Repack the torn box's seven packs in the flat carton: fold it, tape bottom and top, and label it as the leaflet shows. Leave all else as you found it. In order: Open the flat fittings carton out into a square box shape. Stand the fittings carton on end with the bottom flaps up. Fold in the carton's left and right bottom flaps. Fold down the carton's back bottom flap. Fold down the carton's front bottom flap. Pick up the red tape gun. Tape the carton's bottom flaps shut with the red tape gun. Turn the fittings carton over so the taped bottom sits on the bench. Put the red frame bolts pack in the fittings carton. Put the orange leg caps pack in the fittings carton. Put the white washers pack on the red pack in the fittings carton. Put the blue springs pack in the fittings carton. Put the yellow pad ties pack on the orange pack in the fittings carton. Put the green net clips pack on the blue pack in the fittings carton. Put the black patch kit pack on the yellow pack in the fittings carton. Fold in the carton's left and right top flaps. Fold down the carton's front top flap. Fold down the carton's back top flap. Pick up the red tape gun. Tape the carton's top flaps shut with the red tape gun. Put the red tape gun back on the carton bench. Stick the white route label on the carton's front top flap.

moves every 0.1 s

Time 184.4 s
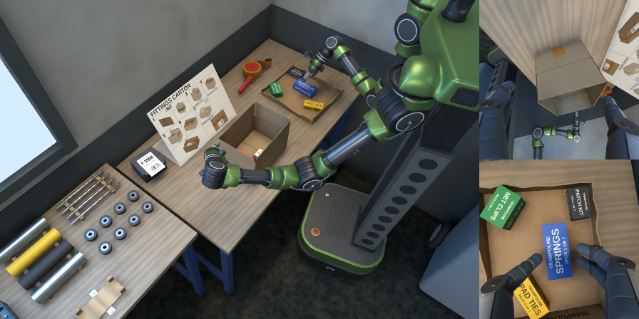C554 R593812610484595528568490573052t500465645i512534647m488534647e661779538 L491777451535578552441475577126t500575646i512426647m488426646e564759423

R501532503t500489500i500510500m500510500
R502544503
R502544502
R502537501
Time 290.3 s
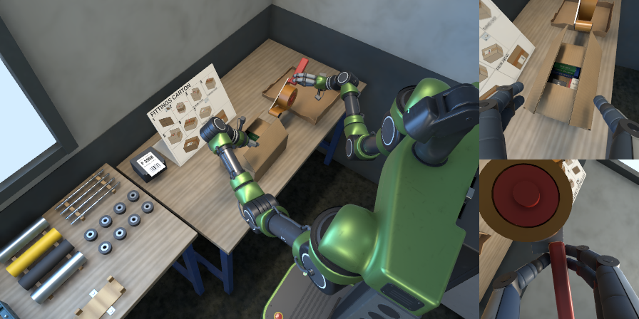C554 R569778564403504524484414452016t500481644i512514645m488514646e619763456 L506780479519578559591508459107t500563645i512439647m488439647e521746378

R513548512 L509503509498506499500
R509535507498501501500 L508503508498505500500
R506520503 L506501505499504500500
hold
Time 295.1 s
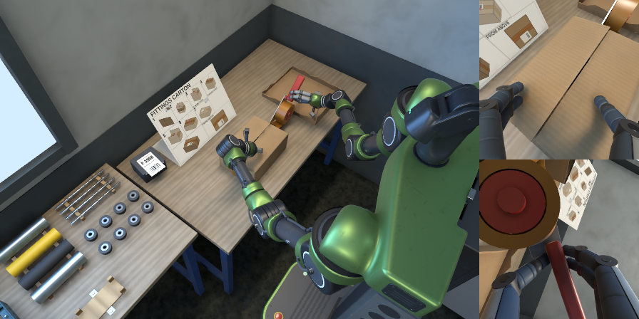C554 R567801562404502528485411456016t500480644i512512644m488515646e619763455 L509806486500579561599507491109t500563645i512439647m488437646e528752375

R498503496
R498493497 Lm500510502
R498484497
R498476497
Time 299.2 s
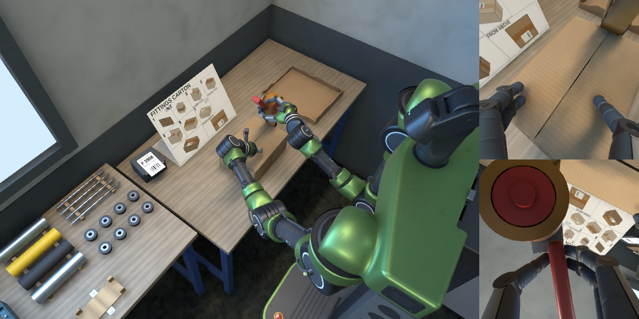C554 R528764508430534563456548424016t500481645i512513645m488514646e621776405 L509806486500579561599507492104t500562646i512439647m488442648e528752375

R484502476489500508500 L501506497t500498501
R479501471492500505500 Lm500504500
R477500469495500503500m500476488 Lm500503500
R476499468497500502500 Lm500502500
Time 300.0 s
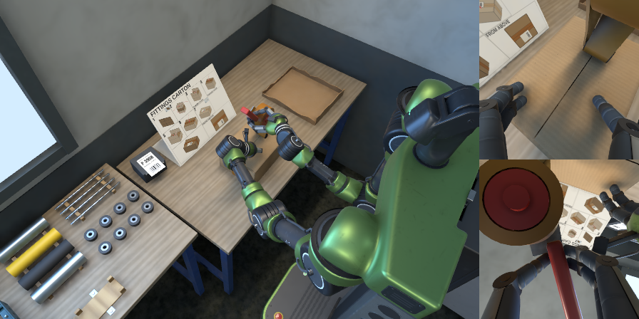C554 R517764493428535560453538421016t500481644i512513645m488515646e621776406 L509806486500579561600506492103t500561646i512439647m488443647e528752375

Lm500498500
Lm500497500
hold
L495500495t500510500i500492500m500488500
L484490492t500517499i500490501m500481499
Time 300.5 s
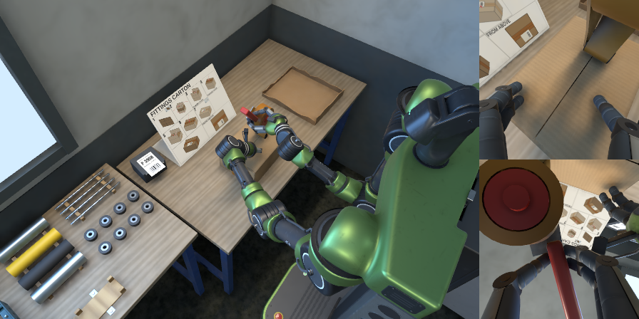C554 R516764493428535560453538421016t500481644i512513645m488515646e621776406 L509806485500579561600506492115t500566647i512434647m488434647e528752375

R499501497 L472476490498498500500t500517498i500490500m500486499
R496501493500500500500 L461460492498496500500t500509498m500496499
R492501486 L455449495497494499500t500499500i500498500
R487501480501500499500 L451445497497492498500i500499500
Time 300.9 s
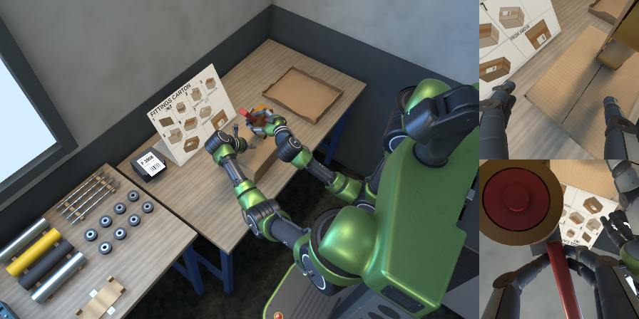C554 R515764491428535560453539421016t500481644i512513645m488515646e621776406 L497795483498581559600505496126t500577645i512426647m488426646e523750375

R483502475 L449443498496491497500t500497501
R481503473501500499500 L449444498496491497500
R480503473501500499500 L454448499496491497500
R480502472502499499500 L464455501497492498500
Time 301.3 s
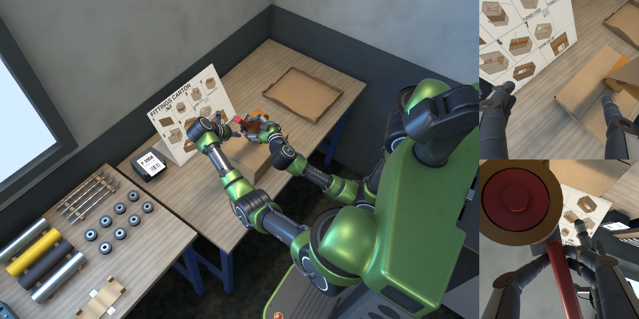C554 R509765483429535561454542422016t500481644i512513645m488515646e619776407 L481778483495583555600502506126t500575646i512426647m488426646e515742379

R480503472502499499500 L473462502498493499500
R480504472502499498500 L478466503498494499500
R480504472503500498500 L483473502498495499500
R480505472503500498500t500525489i500484493m500474487
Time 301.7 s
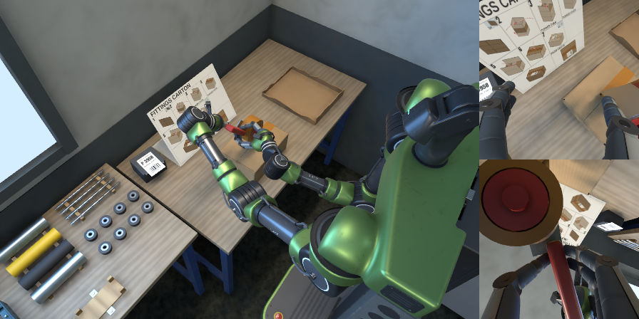C554 R503766475429534562455546423016t500481644i512513645m488516646e616776408 L475769484493584553599501512126t500575646i512426647m488426646e510735382

R480505472503500497500 L500490503499497500500
R481505472503500497500 L512492509499496500500
R481505472503500497500 L521490515500494500500
R481505472504500498500 L526488519500493499500
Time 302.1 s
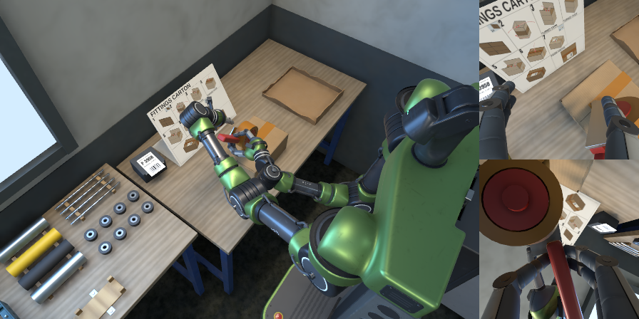C554 R497767467431534564457551426016t500481644i512513645m488515646e612776408 L476766486491585552599500516126t500575646i512426647m488426646e511734383

R481506473504499497500 L534488523499491499500
R480505473504499497500 L545488529499490499500
R482505475503499497500 L555489535499488500500
R485505479503500498500 L561489539499487500500
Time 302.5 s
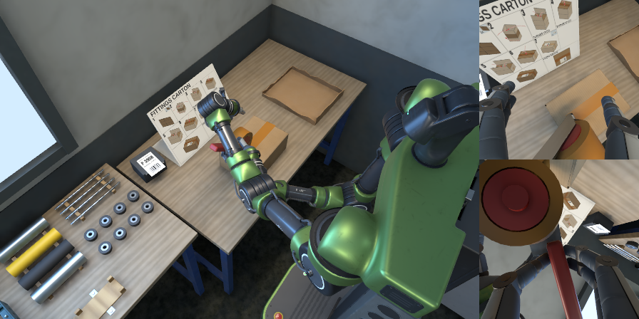C554 R490769458432533566460558429016t500481644i512513645m488515646e607775407 L490762496486586549596500528126t500575646i512426647m488426646e518733388

R488504482502500499500 L564491539498486500500
R490504485502500499500 L566496536498486499500
R490503486502500499500 L563508525495484498500
R491504486502500498500 L555527508492483496500
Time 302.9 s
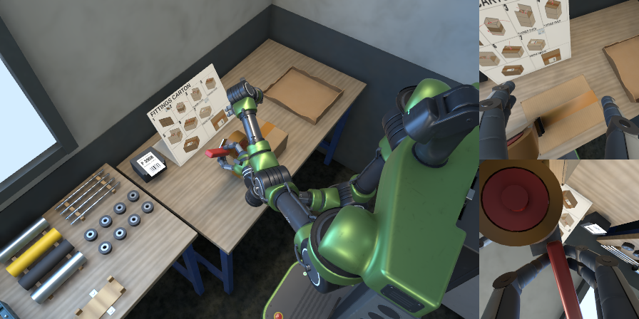C554 R487770454433532567460561431016t500481644i512513645m488515646e603775407 L508761507480587544591500541126t500575646i512426647m488426646e529731394

R489505483502500498500 L545543492489482494500
R486506479503500497500 L537555480488482493500
R483507476504500497500 L532560474487482492500
R482508475505500496500 L529560472487482492500
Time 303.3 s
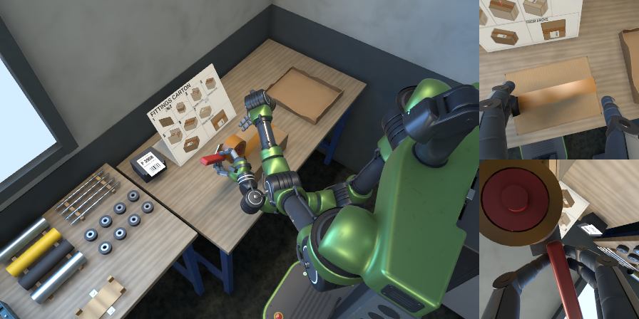C554 R483773448435531569463566435016t500481644i512513645m488515646e599774405 L522779502479594526580501560126t500575646i512426647m488426646e537736393

R481511474511500492500 L526558475488485493500
R478518469520500485500 L520554482491489495500
R474529464528499479500 L514548490495493497500
R470541459532499476500 L509543496
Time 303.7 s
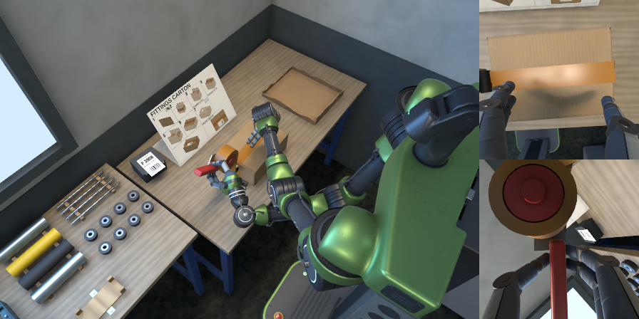C554 R476779438439526575475583451016t500481645i512516645m488512645e592772403 L528796497482597515572503569126t500575646i512426647m488426646e541740391

R472548461532499477500 L505539500
R478550468528499480500t500526488i500480492m500480490 L505537503
R487544479521499484500 L504532502
R494528489513499490500 L503521501
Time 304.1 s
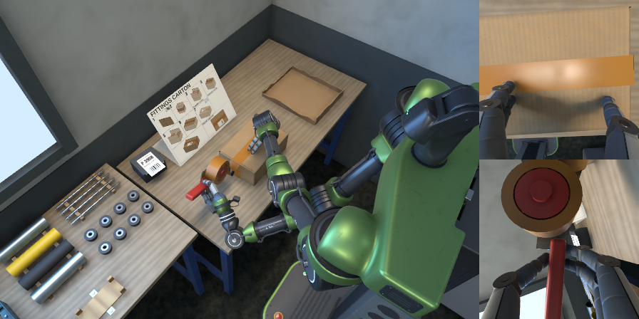C554 R469794429443516581494597477016t500480645i512515645m488512644e577766397 L529807498483597515571502570126t500575646i512426647m488426646e541737393

R499513495 L502510500
Lm500501501
Lt500500499m500502501
hold
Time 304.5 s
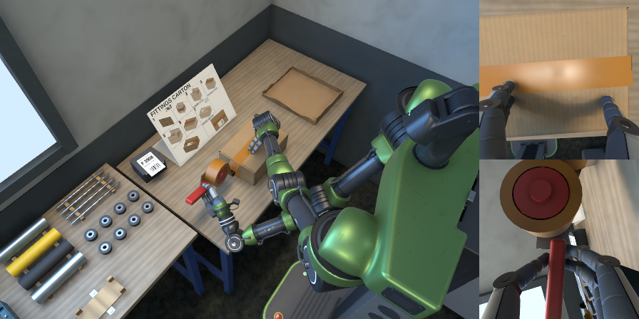C554 R469796428443514581497598480016t500480645i512515645m488512644e573764396 L530807498483597516571501570126t500575646i512426647m488424646e541736394

Lm500503502
R501500502504500498500 Lm500504502
R502501504509499496500 Lt500501500
R502501506513499495500 Lm500505502
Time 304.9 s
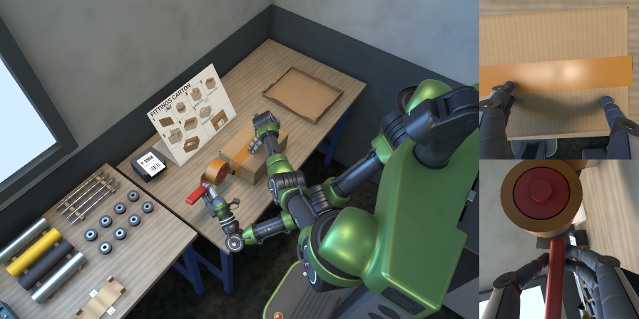C554 R469796429443513581498598483016t500480645i512515645m488512644e573764397 L530807498483597515571502570126t500575645i512426647m488424646e541735394

R502501507514499494500
R504501508511499496500m500481491 Lm500505502
R507500511507499497500 Lm500506502
R509498512
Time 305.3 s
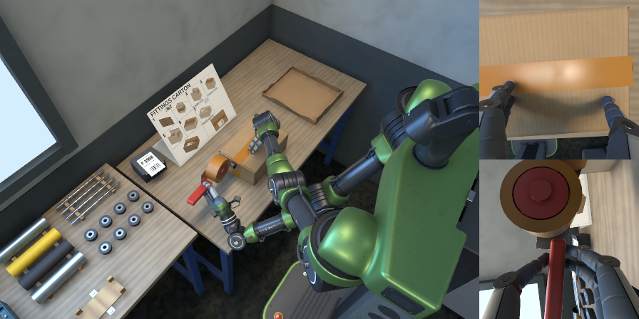C554 R470797431443506582502600494016t500481645i512516645m488512645e573763398 L529807498483597515571502570126t500575645i512426647m488424646e541735394

R508494511501500498500
R507495509
R505498508500500497500i500479491m500482492 Lm500507503
R504505506500500496500
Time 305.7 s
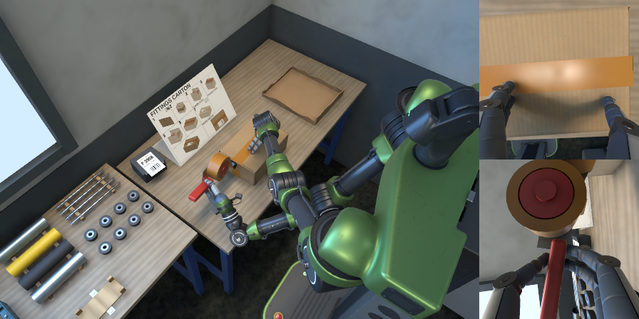C554 R471796433442507581504600494016t500480645i512516645m488511644e578766400 L529807498482597515571502570126t500576645i512426647m488425646e541735394

R503510506499501496500 Lt500500501
R503516506499501496500 Lt500499501m500507503
R503519507
R503519507500501497500
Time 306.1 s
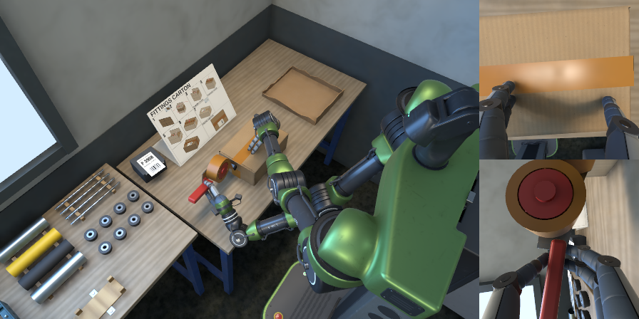C554 R471800433443510581507599492016t500480645i512516645m488511644e576766400 L529807498482597515571502570126t500576645i512426647m488426647e541735394

R502518505500501497500
R498510495497501500500
R492500485494501503500t500527487i500478491m500484493 L501505498t500498500
R491485482491501508500 L495487498
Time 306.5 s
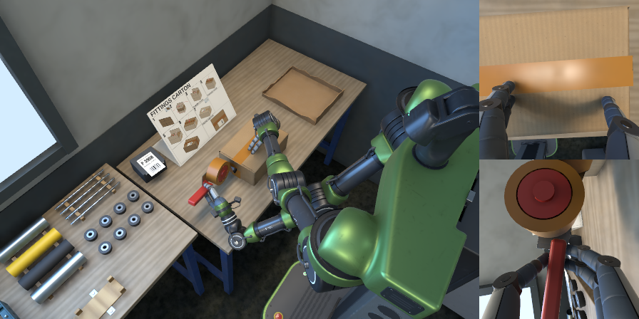C554 R469803432443513581505599488016t500480645i512516645m488511644e572763398 L529807498483597515571502570126t500575645i512426647m488425646e541735394

R493470486488501511500 L487464497
R499461492487501514500 L469447495t500499501m500507502
R504456494486501515500 L453440493501501500500m500499499
R513456488486500515500 L440444491t500501500m500495498
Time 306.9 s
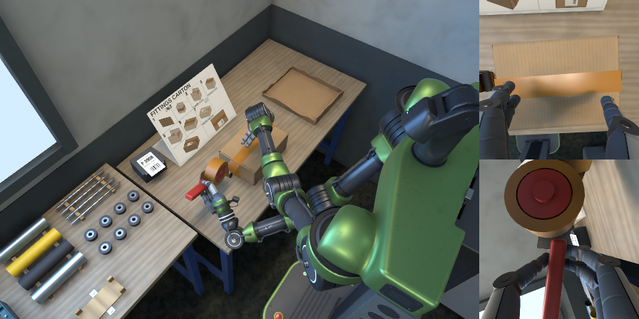C554 R469792429442517580491596473016t500480645i512516645m488512644e576765397 L520793497483597515572502570126t500574646i512426647m488431648e538738392

R523457482486501515500 L433447492
R533461476486500515500 L431449492501500500500
R541463473485501515500 L430450493
R546467477485500515500 L431451492501500500500
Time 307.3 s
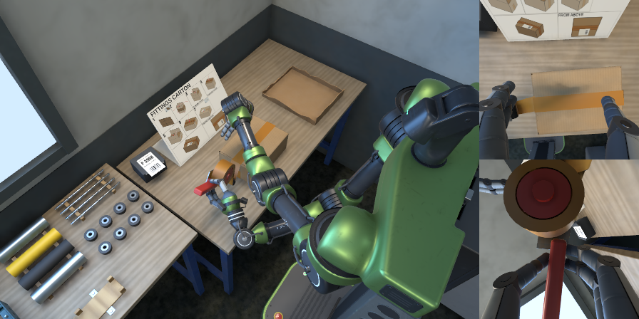C554 R478780422439521576476587457016t500480645i512516645m488512644e588770397 L498777495483597516572501569126t500575646i512426647m488427647e527732393

R547470482484500514500 L431451491501500500500
R547474490483500514500 L431453486502500500500
R545477495483501514500 L431455481504499500500
R544480501483501514500 L431461471506497501500
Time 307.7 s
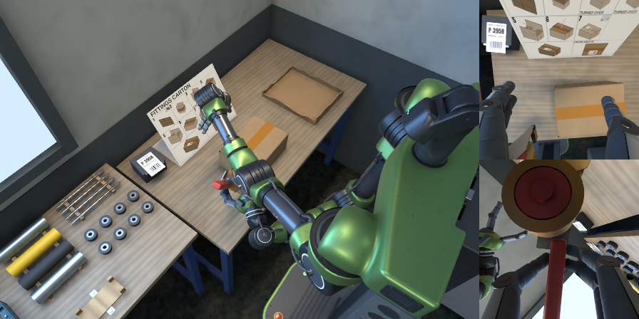C554 R493772419435526572464572441016t500481645i512516645m488512645e601774400 L476763491483597519572499570126t500575646i512426647m488427647e515722393

R543482503483501514500 L433465463509496501500
R543483505483500514500 L435472453511494501500
R543483506482500513500 L438476446513493501500
R543483506482500513500 L441481441514492501500
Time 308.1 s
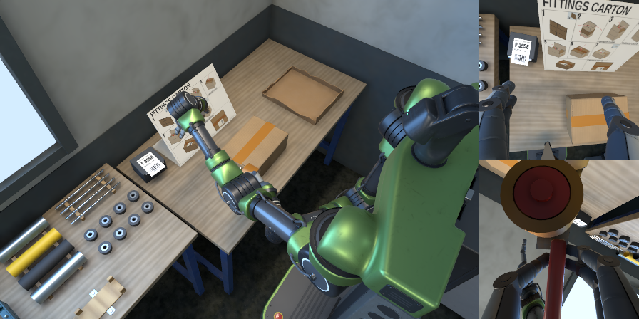C554 R506767420431530566454552428016t500481645i512516645m488512645e612776404 L455754477481594529567491573126t500575646i512426647m488427647e506728384

R542483506482500513500 L442483439515492501500
R542483506482501514500 L443485438515492502500
R542483506483501514500 L443485438515492502500
R543483507482501514500t500527487i500478490m500483494 L443485438515492502500
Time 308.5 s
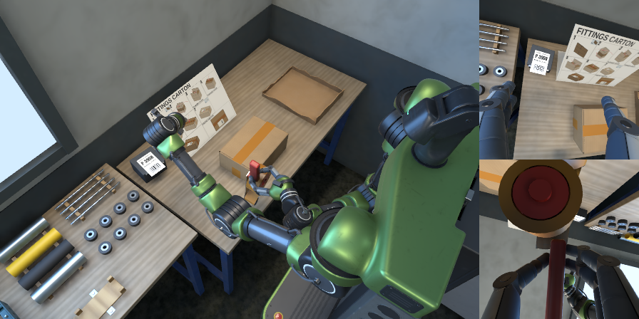C554 R518763422427532560448530420016t500481645i512516645m488512645e623776409 L437749458476587542561480577126t500575646i512426647m488427647e499738370

R542484506483500513500 L445485440514492501500
R532488505487500510500 L460489454511494501500
L477493473
Rm500482492 L492497489
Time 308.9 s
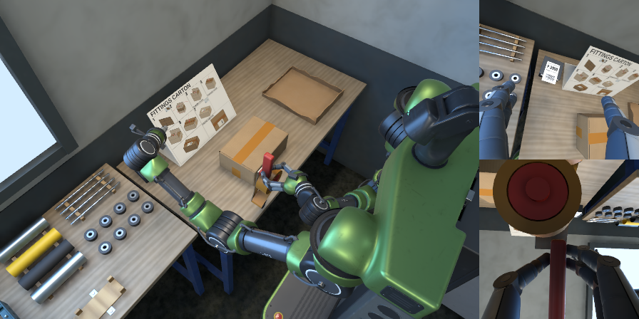C554 R528759424423533555446513417016t500481644i512516645m488513646e633775414 L424746445473582550557471577126t500575646i512426647m488427647e494742359

hold
hold
hold
hold
hold
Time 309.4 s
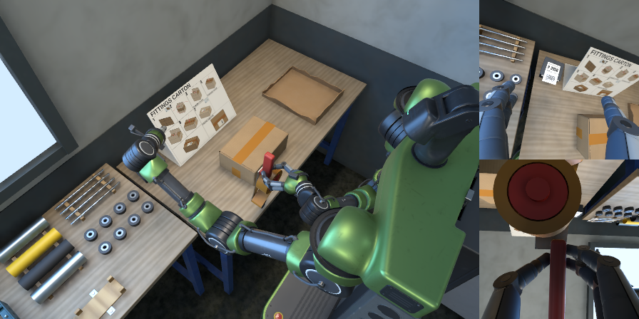C554 R528759424423533555446512417016t500481644i512516645m488513646e633775414 L424746445472582550556471577126t500575646i512426647m488427647e494742359

R502499499500500501500 L502499500
hold
hold
R502499500500500500500 L502499500
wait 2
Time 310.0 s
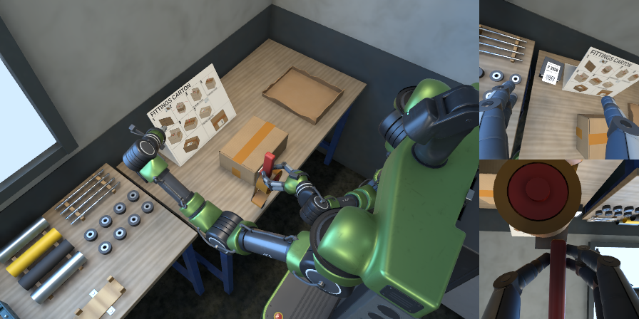C554 R528759424423532555446512417016t500481644i512516645m488513646e633775414 L424746445472582550556471577126t500575646i512426647m488427647e494742359

hold
R491505498504499494500 L519503518495502500500
R480511497509499489500 L537508537491505499500
R469515495514499485500 L554512554487507499500
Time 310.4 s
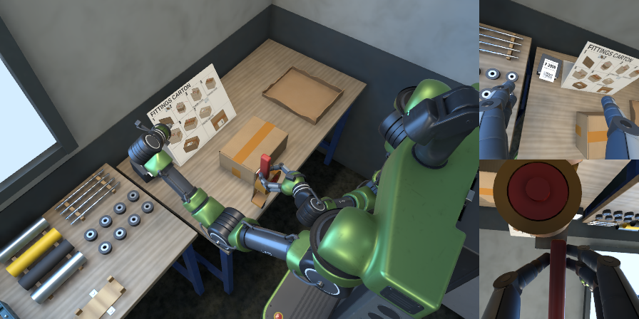C554 R525761424425535556447519417016t500481644i512516645m488513646e631775413 L430747451474585547558475577126t500575646i512426647m488427647e495741362

R464515495517499485500 L559514559485508499500
R461514494518499485500 L560513561485508499500
R460513493518499486500 L560513560485508499500
R460513492519500486500 L561513559485508499500
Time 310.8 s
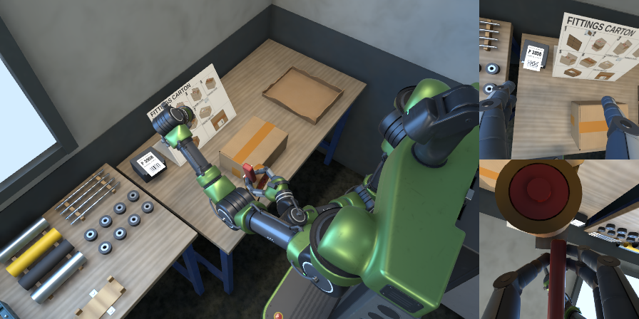C554 R512766422430535562452542423016t500481644i512516646m488513646e621776408 L448752470479592534565487575126t500575646i512426647m488427647e501735375

R460513492519500486500 L562515557485508499500
R460513492519500486500 L564519553487507499500
R460513492519500486500 L566523548488506499500
R460514493519499486500 L568529539491505499500
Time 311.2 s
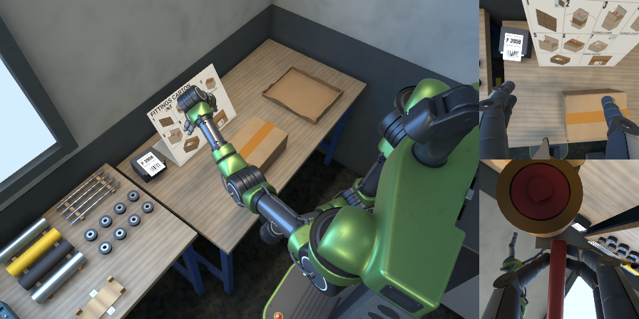C554 R499771420435532570460564434016t500481644i512516646m488513646e609776403 L468759487482596521570497571126t500575646i512426647m488427647e509724389

R459515495519499486500 L570534531493504500500
R458517499519499486500i500476489 L571540521495502500500
R458517505518500486500 L571543513
R464506514515500489500 L571546508
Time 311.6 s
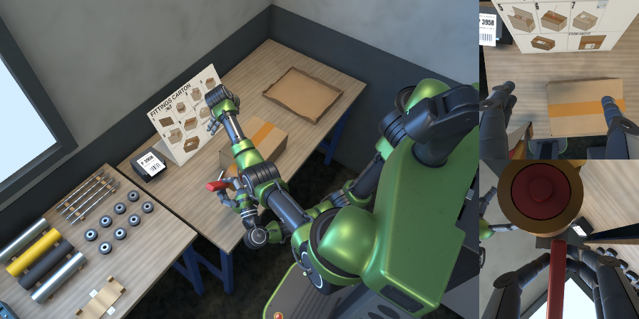C554 R488776420439527575469579446016t500481644i512516646m488513646e597773399 L487769494483597516572501570126t500575646i512426647m488427647e520725394

R470493523510500492500 L571547505499500500500
R477482529507500495500 L571547505
R482478532 L571547505
R489478534504500498500 L571548505
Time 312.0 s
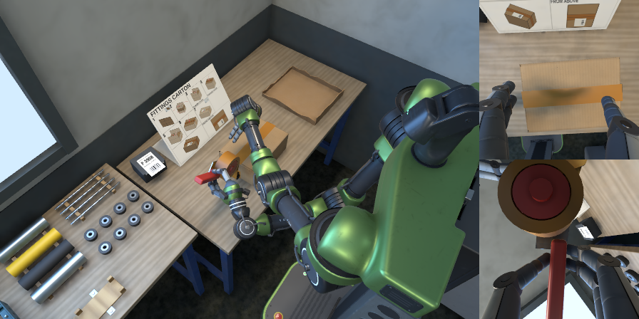C554 R479773428441524577475585454016t500481644i512516646m488513646e591772399 L509785496483597515572502570126t500575646i512426647m488427647e531734393

R497481536 L568549505499500500500
R507487537502499499500 L555549503
R516492538 L540548501
R523495537500500500500 L523542500
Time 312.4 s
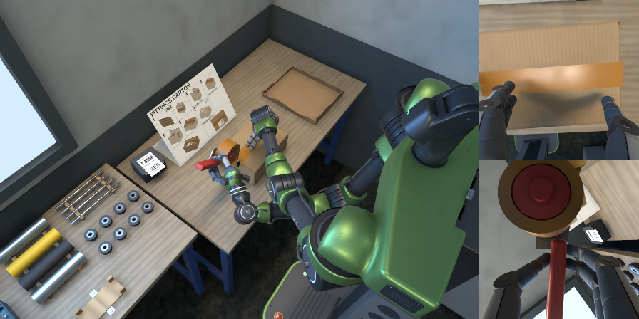C554 R479769440441524577476586455016t500481644i512516646m488513646e593772403 L527800498483598514572503570126t500575646i512426647m488427647e540737393

R526497535499500501500 L512534499
R522502527 L505521499
R515507518499500501500
R508510508494500505500
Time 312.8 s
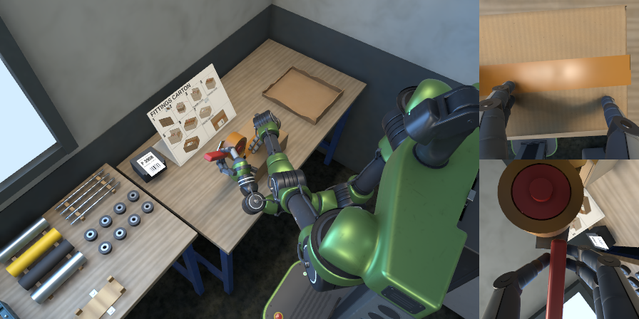C554 R486769450440525576475585453016t500481644i512516646m488513646e601774406 L530807499483597515572502570126t500575646i512426647m488425646e541735395

R502510502489500509500
R497507496488500509500
R494505492491501507500
R493504490495501503500 Lm500503501
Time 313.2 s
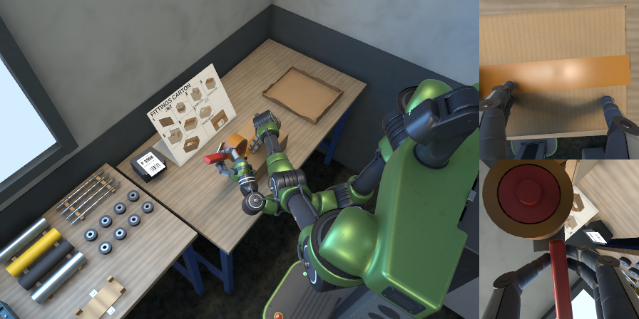C554 R486772450438527574468577445015t500482644i512515645m488514646e600774406 L530807499483597515572502570126t500575646i512426647m488424646e541734395

R492504488499500500500t500525488i500478489m500479490
R490505485502500498500 Lt500501499
R486507481506500496500 Lm500504502
R481515475514500490500
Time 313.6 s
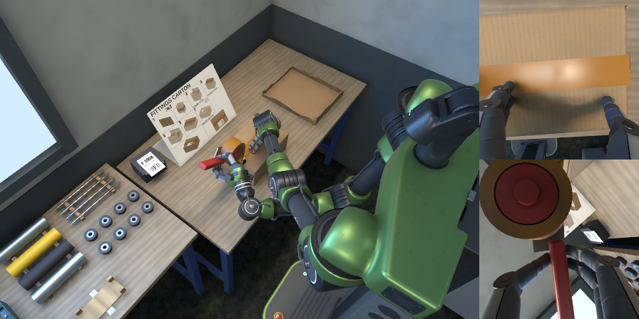C554 R482774445439527575470579447015t500482644i512515645m488515647e597774404 L530807499483597515572502570126t500575645i512426647m488424646e541734395

R477523469524500482500 Lm500505502
R473534463530500478500
R471542461532500476500 Lt500501500
R475548466529500479500 Lm500506502
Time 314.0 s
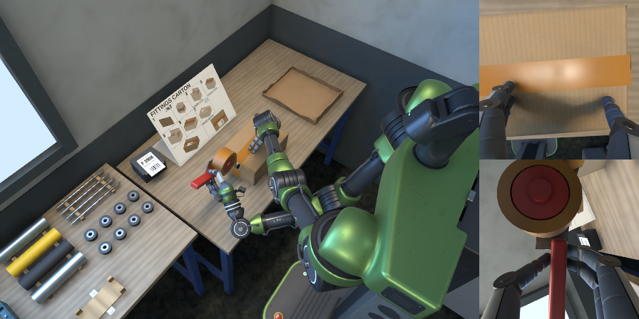C554 R475783435444518581487595470016t500482644i512517646m488513646e586770401 L530807499483597515572502570126t500575645i512426647m488425646e541734395

R481548474525499481500t500524489i500475488m500481492
R490538485517499487500 Lm500506503
R496523492
R499510497504500496500
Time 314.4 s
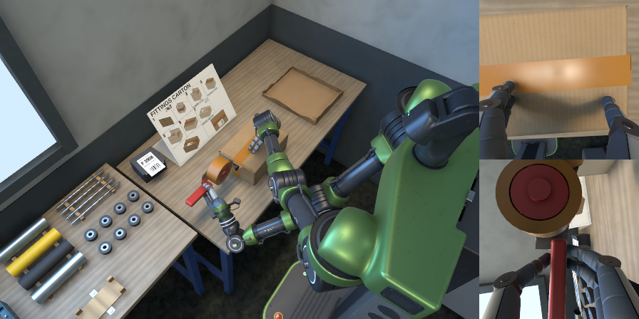C554 R470795429446508584502600492016t500482644i512516645m488513646e573763397 L530807499483597515572502570126t500576645i512426647m488425646e541734395

hold
Lm500506502
Lm500507502
hold
Lt500500501
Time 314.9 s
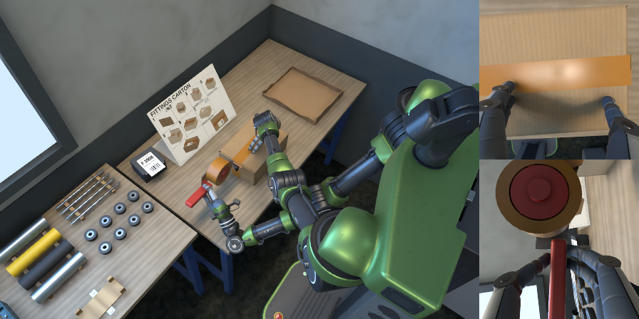C554 R470796428446508584504600493016t500482644i512516645m488513646e571762396 L530807499483597515572502570126t500576645i512426647m488425646e541734395

Lm500507503
R501499502
Lm500508503
hold
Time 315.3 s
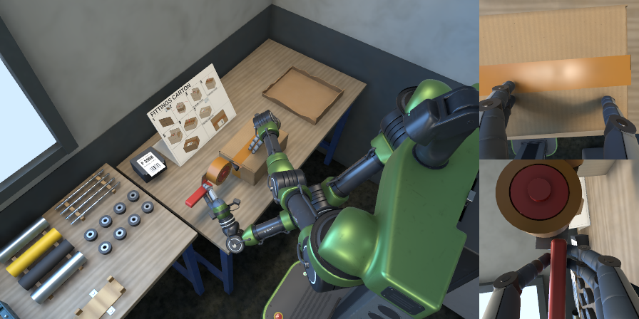C554 R470796429446508584504600493016t500482644i512516645m488513646e571762396 L530807499483597515572502570126t500576646i512426647m488425646e541734395

Lt500499499
hold
hold
R501500505500502501500
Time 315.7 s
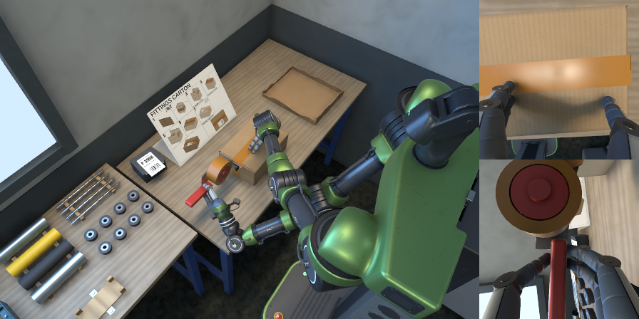C554 R470796429446508584504600493016t500482644i512516645m488513646e571763396 L530807499483597515572502570126t500576645i512426647m488425646e541734395

R502501509500504502500 Lm500509503
R504501513
R507500514500502501500 Lt500499501m500509504
R509498513500501500500 Lm500510504
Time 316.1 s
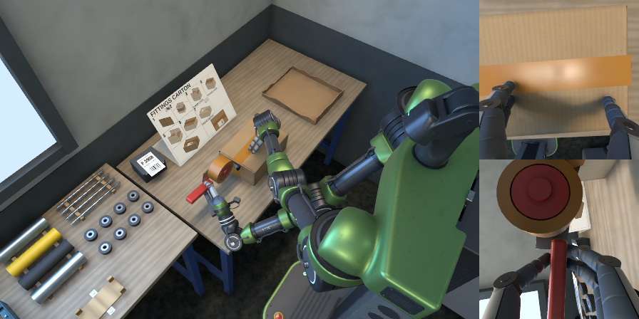C554 R471797432449508585501600492016t500482644i512517645m488513645e569761397 L530807499483597514572502570126t500576645i512426647m488425646e541734395

R509495512500501499500 Lt500498501
R507496510500501498500 Lt500498501
R505499508500500497500m500484494 L501508497500500500500
R503504506500500496500
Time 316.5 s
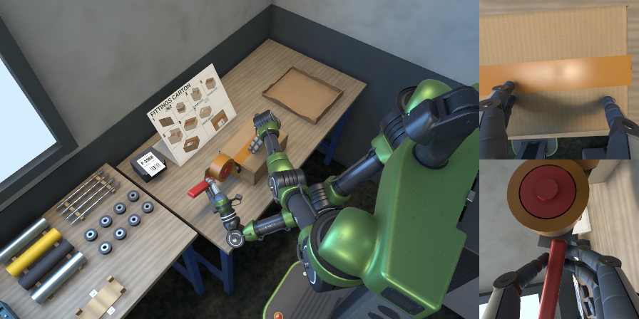C554 R472796435449510585502599489016t500480645i512516645m488511645e574764399 L530807498483597515572502570126t500576645i512426647m488425647e541734395

R502509505500500496500
R502514504500500496500 Lm500510503
R501517504500500496500t500527487i500476489m500486495
R501518503 Lt500497502
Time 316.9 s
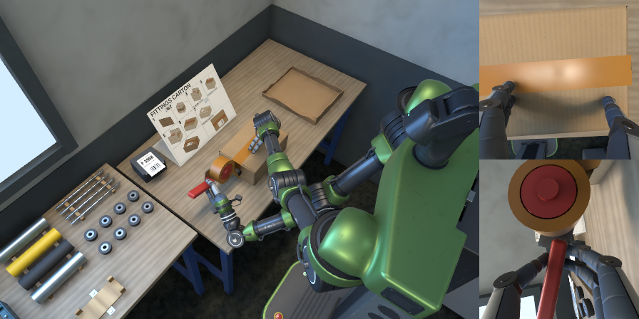C554 R472800435449513585504599487016t500480645i512516645m488511645e573764399 L530807498482597515572502570126t500576645i512426647m488425646e541734395

R501516503501500496500
R502511502
Lm500511504
hold
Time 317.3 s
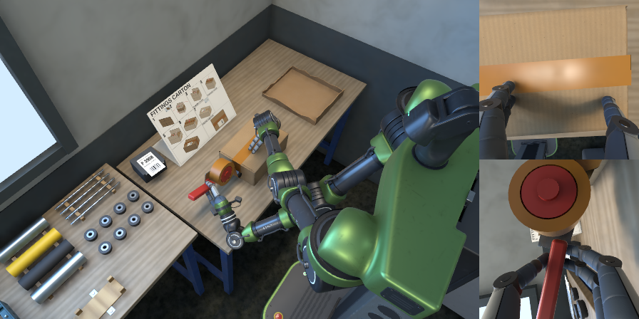C554 R472804435449515585506599486016t500480645i512517645m488511645e569761398 L530807498483597515572502570126t500576646i512426647m488425646e541734395

hold
L501508497t500497501
Lt500496501
R500498500501500499500
R497496494500500501500
R494494489498500502500 Lm500512504
R491492484497500503500
